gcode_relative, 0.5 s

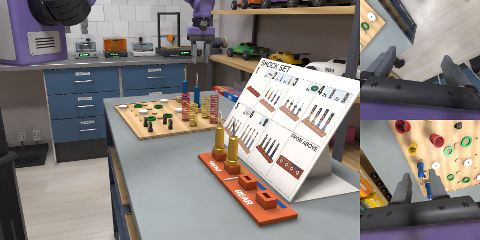R 531 -426 1056, 2 3 -100, -66 75 1, 37. L 490 166 1153, 0 0 -100, 0 100 0, 94. Base. Camera -593 -950 1220, 83 45 -31, 48 -88 0

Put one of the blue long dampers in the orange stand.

T1 G91 G1 X34.9 Y24.1 Z-31.9 A-1.0 B1.2 C5.8 S36.8
